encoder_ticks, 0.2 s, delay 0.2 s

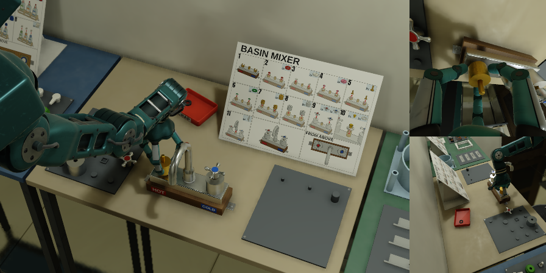R joints -5 41 36 27 -83 95, 544 57 91, -16 -23 -96, -2 -97 24, 46, tips 0 -31 152, 27 16 152, -27 16 153. Torso joints 838. Base. Camera -328 -642 1383, 58 37 -73, 54 -84 0
1994,2519,2460,2358,1106,3134,46,0,-31,152,27,16,152,-27,16,153,838,0,0,2048

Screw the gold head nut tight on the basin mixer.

1953,2524,2452,2223,911,2649,49,0,-31,152,28,17,152,-28,16,153,838,0,0,2048
